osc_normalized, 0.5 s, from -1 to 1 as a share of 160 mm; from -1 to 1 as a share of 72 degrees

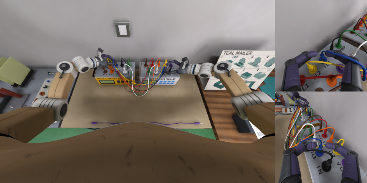R 528 -195 175, 46 80 -37, 88 -47 7, 21, tips 0 -19 130, 0 18 130. L 596 175 181, 69 -55 -48, -65 -76 -7, 20, tips 0 19 130, 0 -18 131. Base. Head 0 63. Camera 81 0 671, 45 0 -89, 0 -100 0

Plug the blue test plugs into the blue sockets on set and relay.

[-0.333, -0.337, 0.214, -0.334, -0.223, 0.100, 0.67, 0.000, 0.000, 0.000, 0.000, 0.000, 0.000, -0.268, 0.030, 0.285, 0.308, -0.145, -0.051, 0.82, 0.000, -0.007, -0.015, 0.000, -0.007, -0.001, 0.000, 0.000, 0.000, 0.000, 0.000]
